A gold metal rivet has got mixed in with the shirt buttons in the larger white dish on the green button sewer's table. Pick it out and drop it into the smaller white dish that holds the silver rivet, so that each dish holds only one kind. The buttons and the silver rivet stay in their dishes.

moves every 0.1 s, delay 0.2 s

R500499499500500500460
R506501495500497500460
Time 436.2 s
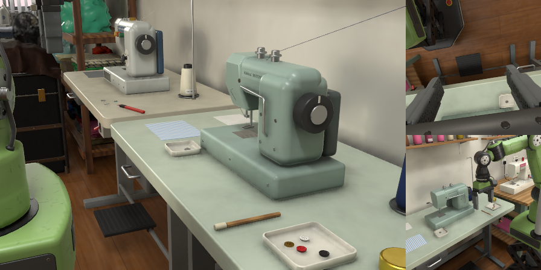C517 R427526471500600500459500591094e429452407

R517505488500493500460
R530510480500488500500
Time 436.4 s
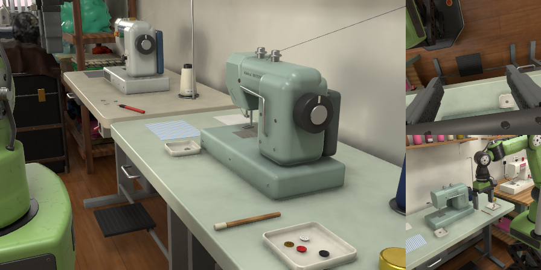C517 R428526471500600500458500591094e430452407

R540514474500483500460
R546516470500480500460
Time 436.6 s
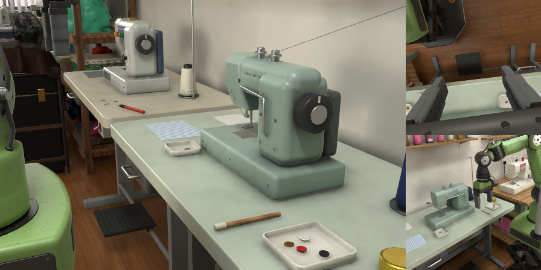C517 R434528467500600500450500587067e431451405

R549517468500479500469
R551518467500478500500
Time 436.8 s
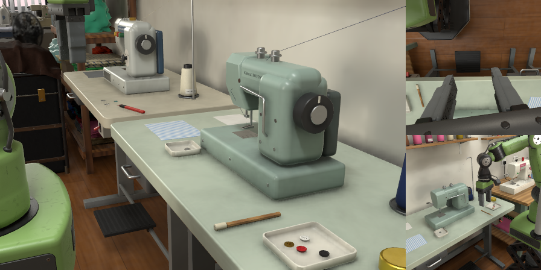C517 R444532461500600500438500579038e433450401

R551519466500478500500
R551519467500478500500
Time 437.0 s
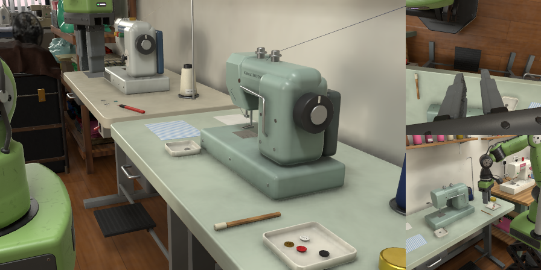C517 R455536455500600500427500568022e435449399

R551519467500478499500
R551520467500478499500
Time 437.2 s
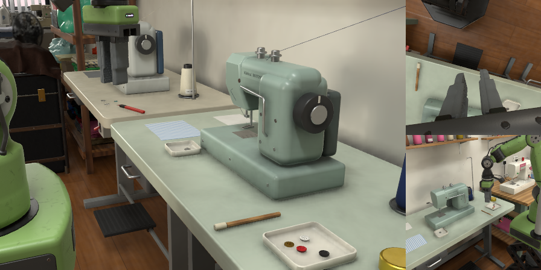C517 R466540448499600500417499555022e438450399

R550520467500478499500
R550521467500477500500
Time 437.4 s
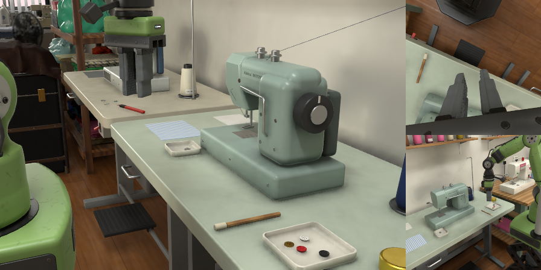C517 R477545442500600500409499541022e442451400

R550522467500477500500
R550523468500478499500
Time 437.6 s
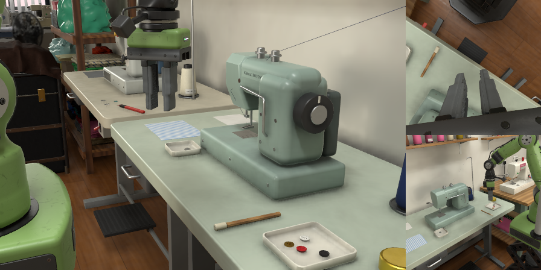C517 R487550436499600500403499526022e447452402

R549524468500478499500
R548525468500477499500
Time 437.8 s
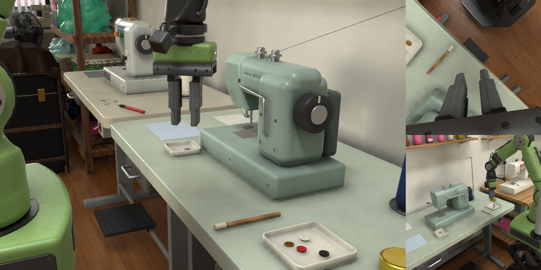C517 R498555429499600500401499510022e454455405

R548527469500477499500
R547531470501478499500
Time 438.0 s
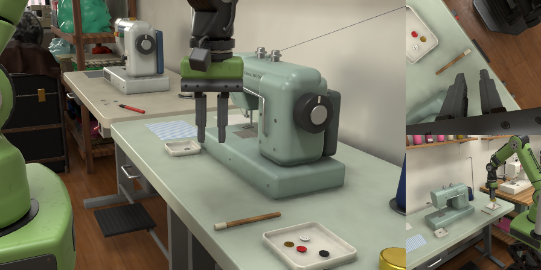C517 R509560423499600500400499493022e462460407

R544535471501478499500
R537535476500480499500
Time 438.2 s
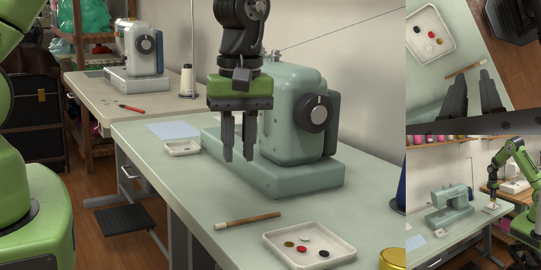C517 R519567417499600500403499477022e472465407

R527534483500483499500
R516528490501487499500
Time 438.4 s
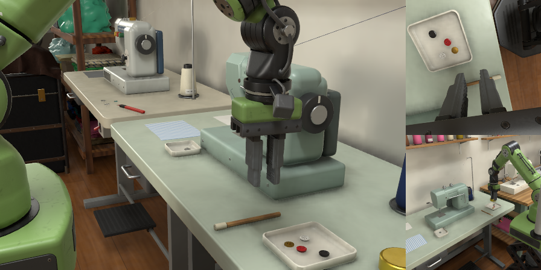C517 R527575412499600500407499463022e480472407

R508521495501491499500
R502511499500495500500
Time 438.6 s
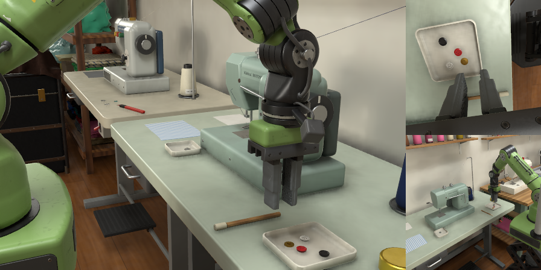C517 R531581409500600500411500454022e485478407

R500504500
hold
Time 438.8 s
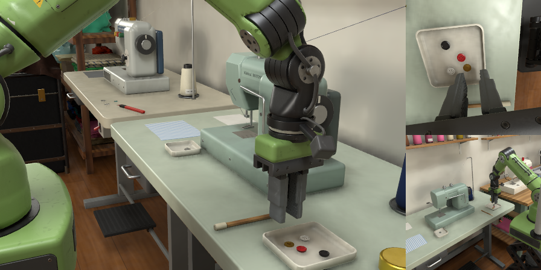C517 R532584409499600500413499450022e487480408

hold
hold
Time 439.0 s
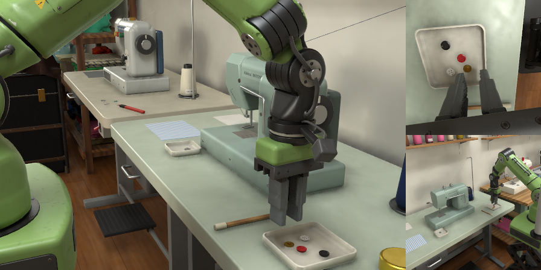C517 R532585409499600500413499450022e487480408

hold
hold
R499497499
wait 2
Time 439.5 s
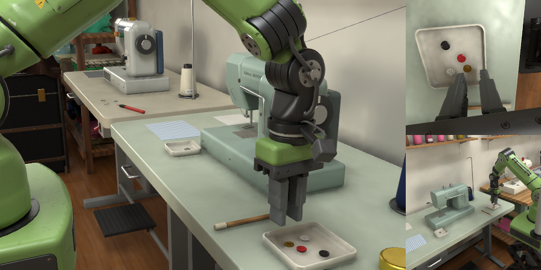C517 R532585409499600500413499450022e487480408

hold
R501503501
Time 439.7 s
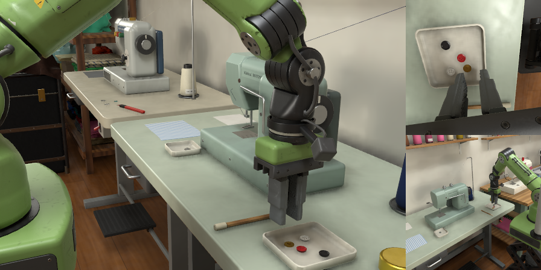C517 R532584409499600500413499450022e487480408

R502507503
R503512504
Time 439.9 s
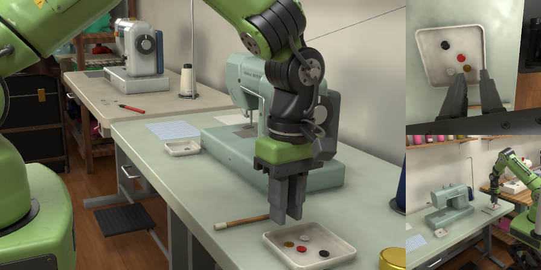C517 R532585409499600500413500450022e487480408

R503514504
R503513503
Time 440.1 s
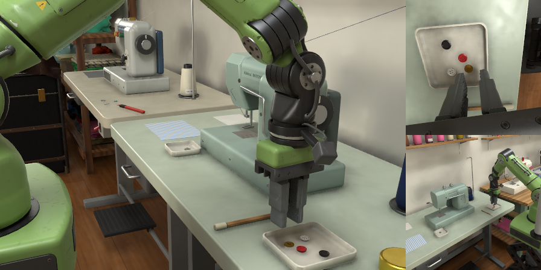C517 R533587410499600500413499450022e489482409

R502512502
R501511501
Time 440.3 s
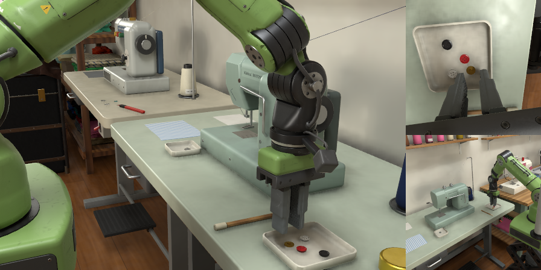C517 R534591411499600500413499450022e490485409

R499511500
R499508499
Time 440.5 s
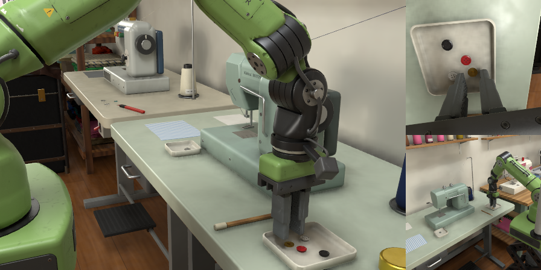C517 R534593412499600500413499450022e491487410

R499506499
R500503499
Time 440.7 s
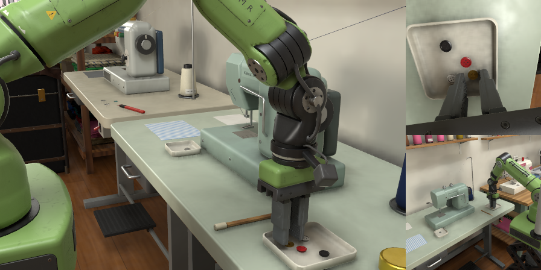C517 R534595412499600500413499450022e492488410

R500501499
hold
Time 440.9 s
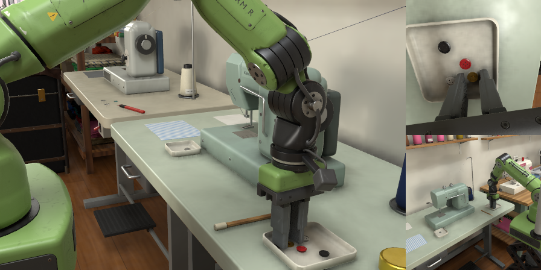C517 R534596412499600500413499450022e492489410

hold
R499499499500500499478
hold
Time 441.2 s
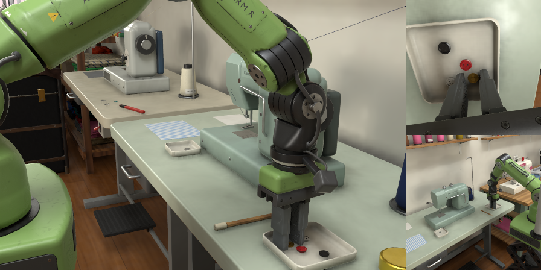C517 R534597412499600500413499450022e492489410

R499499500500500500500
hold
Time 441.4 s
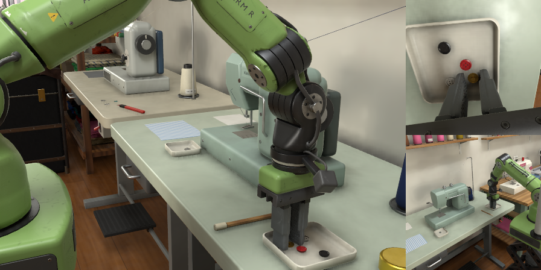C517 R534597412500600500413500450022e492489410

hold
hold
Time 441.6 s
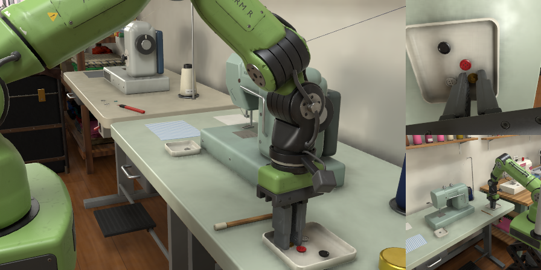C517 R534597412500600500413500450014e492489410

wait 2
R499496499
R499492499
